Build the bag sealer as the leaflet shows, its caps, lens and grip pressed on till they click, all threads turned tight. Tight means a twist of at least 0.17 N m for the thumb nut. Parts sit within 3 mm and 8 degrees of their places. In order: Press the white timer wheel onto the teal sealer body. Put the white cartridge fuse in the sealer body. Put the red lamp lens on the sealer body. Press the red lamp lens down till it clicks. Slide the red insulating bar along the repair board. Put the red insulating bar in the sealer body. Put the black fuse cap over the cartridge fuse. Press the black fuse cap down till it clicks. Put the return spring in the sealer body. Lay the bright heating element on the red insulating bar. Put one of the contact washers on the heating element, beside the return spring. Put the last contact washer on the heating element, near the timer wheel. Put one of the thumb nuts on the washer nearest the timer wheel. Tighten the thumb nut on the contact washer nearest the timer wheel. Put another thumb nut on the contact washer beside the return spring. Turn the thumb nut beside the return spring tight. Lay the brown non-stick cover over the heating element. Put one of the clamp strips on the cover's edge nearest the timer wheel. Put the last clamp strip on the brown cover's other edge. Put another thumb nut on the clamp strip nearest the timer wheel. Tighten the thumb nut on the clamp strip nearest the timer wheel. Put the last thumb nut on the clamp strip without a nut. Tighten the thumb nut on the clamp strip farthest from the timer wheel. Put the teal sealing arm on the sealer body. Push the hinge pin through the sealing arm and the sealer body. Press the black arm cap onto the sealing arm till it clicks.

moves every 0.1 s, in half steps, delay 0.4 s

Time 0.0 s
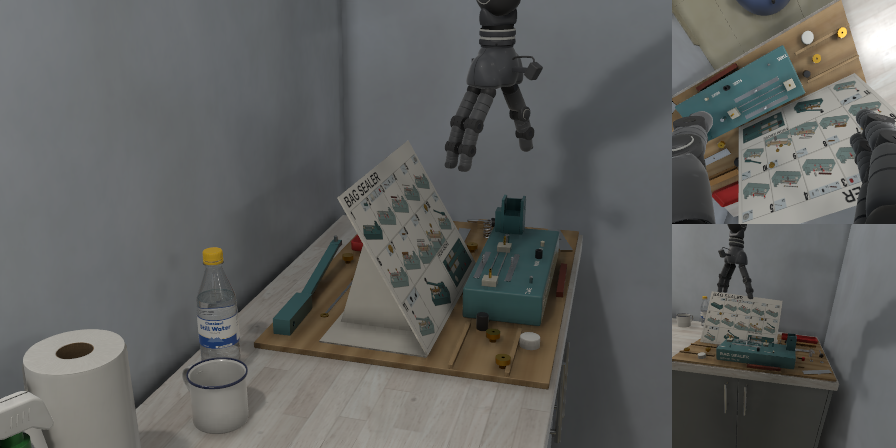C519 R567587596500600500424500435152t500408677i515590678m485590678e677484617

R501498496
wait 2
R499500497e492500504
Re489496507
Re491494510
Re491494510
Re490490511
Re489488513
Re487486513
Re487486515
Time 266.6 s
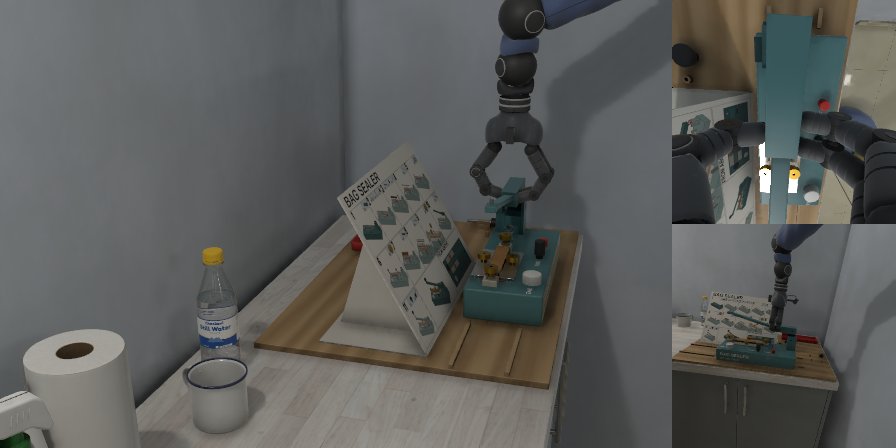C519 R586624643500600499594500466027t500473658i515523660m485523660e685496657

hold
R499498497
R499502497
R499504497502498501500
R501504498
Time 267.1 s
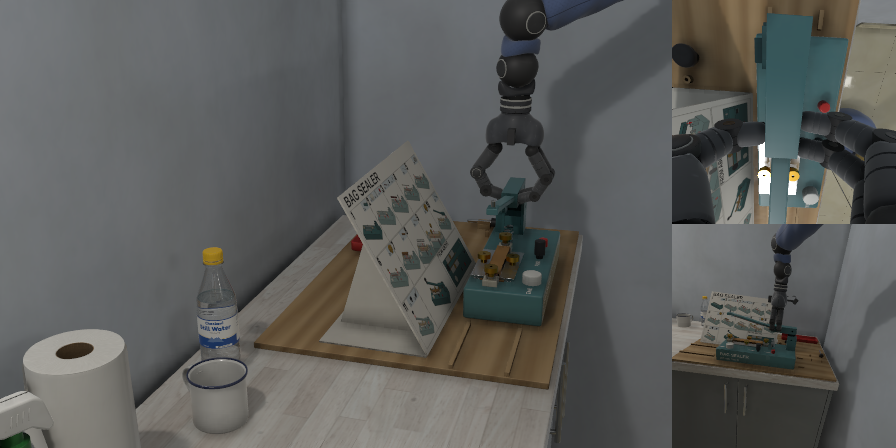C519 R586624643500600500594500467027t500473658i515523660m485523660e686496657

R501506498
R501506498
R501504496
R501504496
R501504496
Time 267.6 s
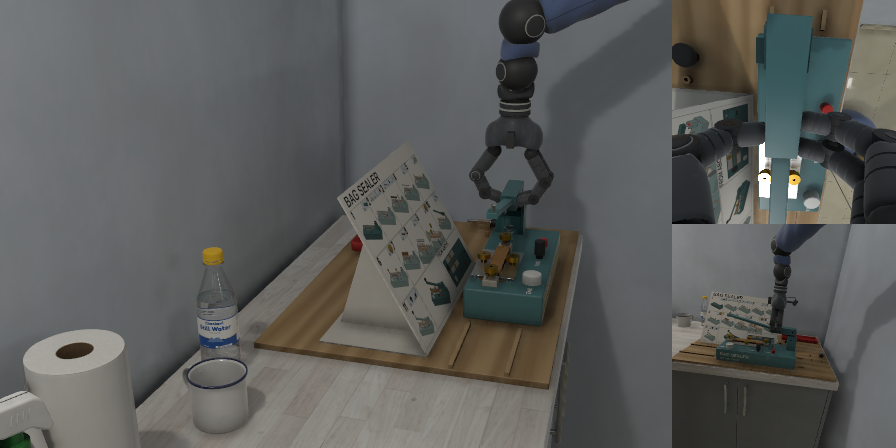C519 R585626643500600501595501468027t500473658i515523660m485523660e685497657

R501504498
R499504497e503520505
R499506496e504530508
R503508497e502532507
R501504498
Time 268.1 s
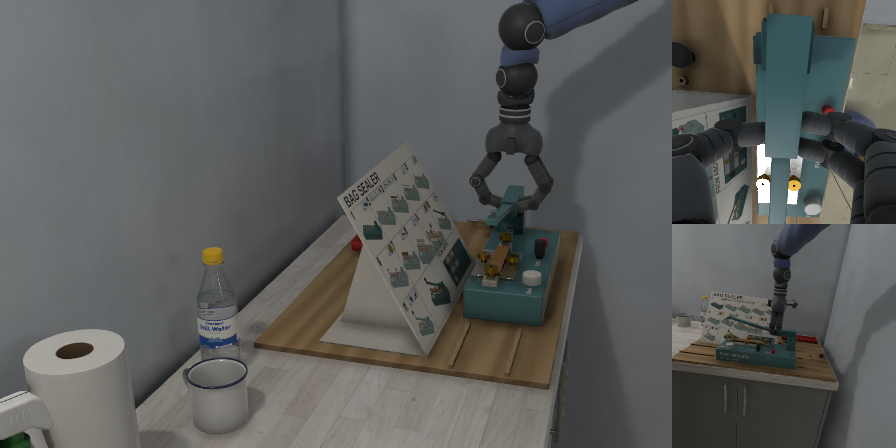C519 R586629643500600501595501468027t500473658i515523660m485523660e684498657

R501506496
R499504496
R499504496
R501504498
R501508498t500507497m500495498
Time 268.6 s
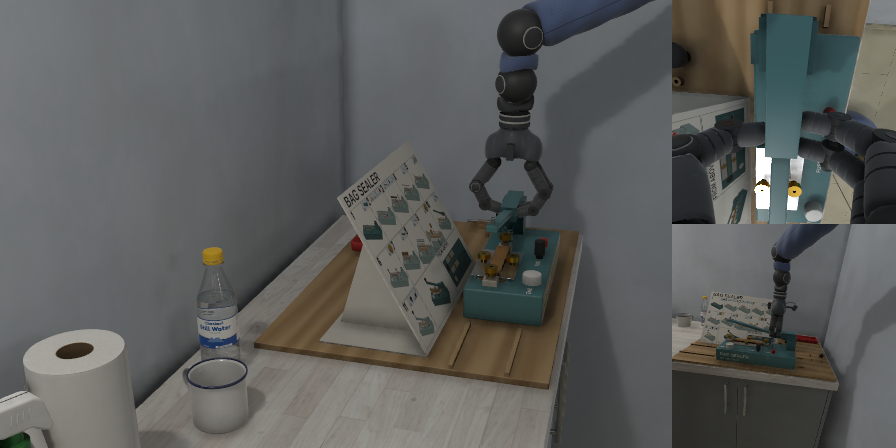C519 R586632643500600501595501468027t500473658i515523660m485523660e685504658

Rt500503499i500497499m500498499
Rt500499500i500501500m500501500
R501498496t500498500i500502500m500502500
Rt500497500i500503500m500503500
Rt500496500i500504500m500504500
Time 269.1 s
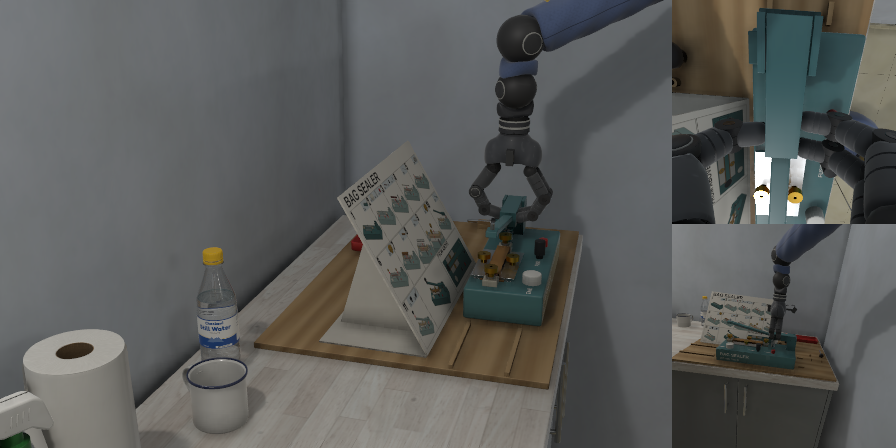C519 R585634643500600501595501468027t500473658i515523660m485523660e684505659

Rt500495500i500506500m500506500
Rt500497500
Rt500499500
hold
hold
